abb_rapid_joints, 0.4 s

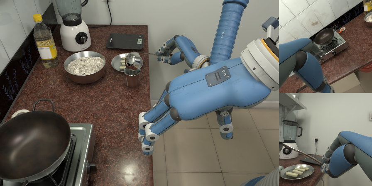R joints 90 39 43 102 -162 -110 173, 724 -533 97, 65 -46 -61, 4 -78 63, 0, tips 26 59 197, 37 82 200, 7 84 198, -22 86 193. L joints 152 -11 11 106 -34 -10 49, 716 105 312, 0 0 -100, -100 0 0, 154, tips 27 17 196, 37 -167 198, 7 -168 200, -22 -169 194. Torso joints 326. Camera 829 437 749, 0 -73 -69, -100 -1 1
T_ROB_R: MoveAbsJ [89.5,39.2,42.8,102.3,-162.0,-109.8,173.0], vmax, fine, tool0;
T_ROB_R: g_MoveTo 0.0;
T_ROB_R: Set_thumb [26.2,59.3,197.3];
T_ROB_R: Set_index [36.9,82.3,199.6];
T_ROB_R: Set_middle [6.8,84.1,198.4];
T_ROB_R: Set_ring [-21.9,86.3,192.6];
T_ROB_L: MoveAbsJ [151.6,-11.4,11.0,106.1,-34.5,-9.5,49.0], vmax, fine, tool0;
T_ROB_L: g_MoveTo 153.6;
T_ROB_L: Set_thumb [26.5,17.3,196.4];
T_ROB_L: Set_index [37.1,-167.1,198.5];
T_ROB_L: Set_middle [7.1,-167.7,199.6];
T_ROB_L: Set_ring [-22.0,-168.6,193.7];
Set_torso [325.7];

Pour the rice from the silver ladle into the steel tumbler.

T_ROB_R: MoveAbsJ [96.0,40.1,39.9,104.8,-161.3,-107.7,164.9], vmax, fine, tool0;
T_ROB_R: Set_thumb [30.3,82.2,189.4];
T_ROB_R: Set_index [36.1,68.9,193.5];
T_ROB_R: Set_middle [7.3,78.0,195.4];
T_ROB_R: Set_ring [-21.8,84.8,192.1];
T_ROB_L: MoveAbsJ [151.7,-11.4,11.0,106.1,-34.5,-9.5,49.0], vmax, fine, tool0;
